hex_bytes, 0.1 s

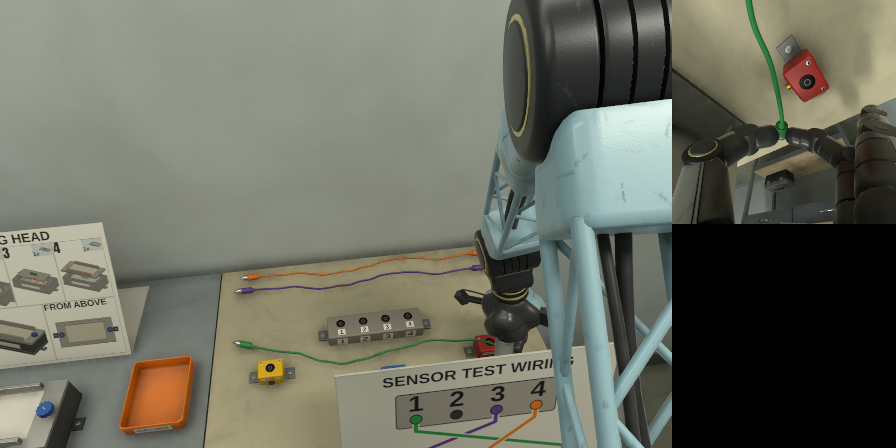R 317 800 444, 24 96 -14, 55 -1 83, 6, tips 0 -18 159, 30 104 173, 0 12 160, -30 105 172. Base. Camera 1719, -3 69 72, 100 4 0

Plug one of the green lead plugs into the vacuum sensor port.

86583576A8209017B3FFF800800800800800800800800800800800800800800800
